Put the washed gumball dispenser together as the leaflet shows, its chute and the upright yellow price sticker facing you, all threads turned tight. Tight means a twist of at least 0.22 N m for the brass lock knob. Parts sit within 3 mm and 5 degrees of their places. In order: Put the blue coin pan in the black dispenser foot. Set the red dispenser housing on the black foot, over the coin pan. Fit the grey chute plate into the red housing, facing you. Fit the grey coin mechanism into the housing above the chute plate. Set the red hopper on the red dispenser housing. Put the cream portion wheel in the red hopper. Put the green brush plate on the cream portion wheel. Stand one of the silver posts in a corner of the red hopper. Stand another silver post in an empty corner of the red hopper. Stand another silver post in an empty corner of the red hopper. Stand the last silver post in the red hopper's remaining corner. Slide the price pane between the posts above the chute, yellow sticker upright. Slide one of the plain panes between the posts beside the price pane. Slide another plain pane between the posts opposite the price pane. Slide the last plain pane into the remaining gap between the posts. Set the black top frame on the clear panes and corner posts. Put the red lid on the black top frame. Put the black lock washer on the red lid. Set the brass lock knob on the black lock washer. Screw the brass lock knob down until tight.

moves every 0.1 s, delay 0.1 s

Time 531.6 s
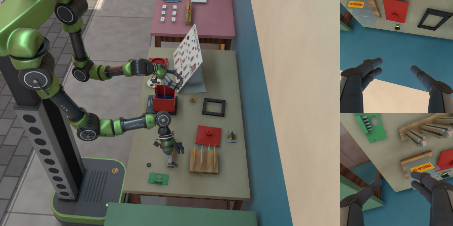C547 R516843492542591496529491595062t500460645i512539646m488539647e410789497 L518798584586546477519513597061t500540646i512462647m488462647e386795603

B548546500
B550548500
B552550500
B553550500
B552550501
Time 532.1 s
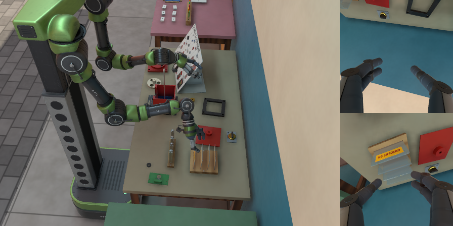C547 R545843515542591496529491595062t500460645i512539646m488539647e438789519 L547798607586546477519513597061t500540646i512462647m488462647e413795625

B551549501
B550547500
B547545500
B544542500
B540538500
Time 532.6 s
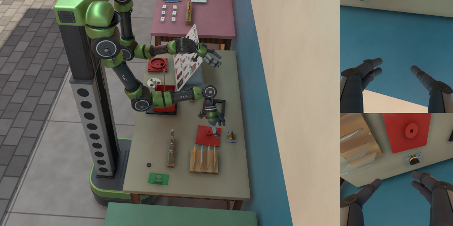C547 R573843538542591496529491595062t500460645i512539646m488539647e467790542 L575799631586546477519513597061t500540646i512462647m488462647e442795649

B536534500
B531530501
B526525501
B520519500
B515514500
